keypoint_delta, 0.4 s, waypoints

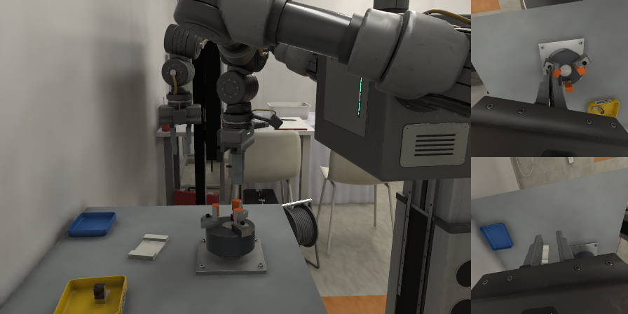R -148 255 1084, 0 100 0, 99 0 10, 26. L 6 279 895, 1 100 0, -30 0 -96, 4. Base. Camera 457, 0 25 97, 100 0 0

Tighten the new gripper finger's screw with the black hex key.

R500500500 L502500496520500510479500493 B500500500
